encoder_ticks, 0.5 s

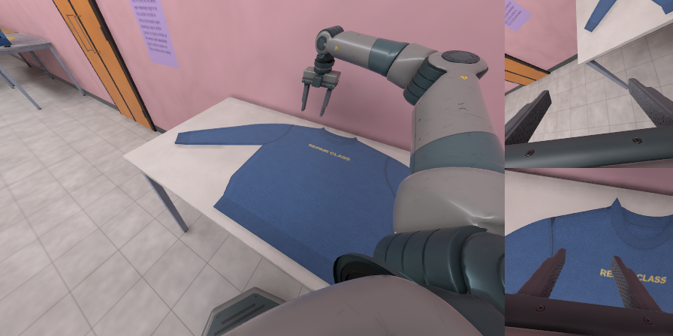R joints 109 57 -106 68 -86 92 -111, 671 -575 940, 5 -9 -99, -85 -52 0, 75. L joints 108 96 -47 132 116 -86 -21, 378 405 1190, 70 -34 -63, -70 -49 -52, 128. Torso joints 577. Base. Head -24 46. Camera 127 -33 1303, 64 -29 -72, -41 -91 0
3292,2695,840,2825,1070,3092,782,75,3279,3141,1513,3544,3373,1075,1812,128,577,0,0,2048,1774,2568

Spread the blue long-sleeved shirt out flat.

3292,2695,840,2825,1070,3092,782,75,3419,3087,1459,3570,3354,1097,1684,128,577,0,0,2048,1774,2568
